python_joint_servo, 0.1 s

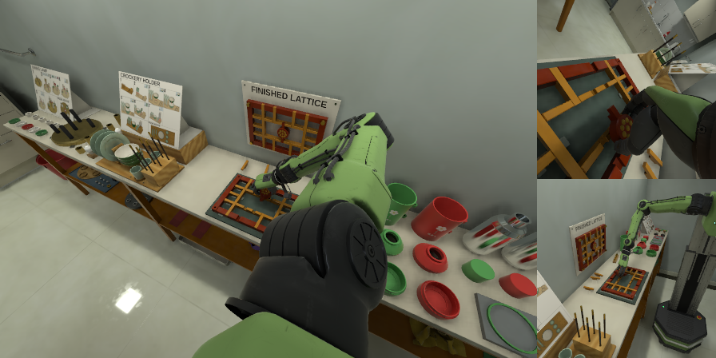R joints -50 79 88 -2 57, 325 -558 65, 6 -28 -96, 97 26 -1, 45, tips 15 16 124, 24 76 125, 6 76 125, -10 35 65. Torso joints 779. Base. Head -65 48. Camera 84 -72 753, 28 -61 -74, -91 -42 0
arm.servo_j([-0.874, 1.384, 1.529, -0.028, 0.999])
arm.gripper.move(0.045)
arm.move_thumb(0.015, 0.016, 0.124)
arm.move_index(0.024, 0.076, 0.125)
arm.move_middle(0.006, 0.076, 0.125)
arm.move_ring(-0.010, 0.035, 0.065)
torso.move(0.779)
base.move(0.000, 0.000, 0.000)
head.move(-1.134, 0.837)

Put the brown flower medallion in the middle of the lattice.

arm.servo_j([-0.856, 1.367, 1.664, -0.175, 0.995])
arm.gripper.move(0.030)
arm.move_thumb(0.017, 0.037, 0.120)
arm.move_index(0.023, 0.066, 0.124)
arm.move_middle(0.006, 0.066, 0.122)
base.move(0.000, 0.000, 0.001)
head.move(-1.131, 0.838)
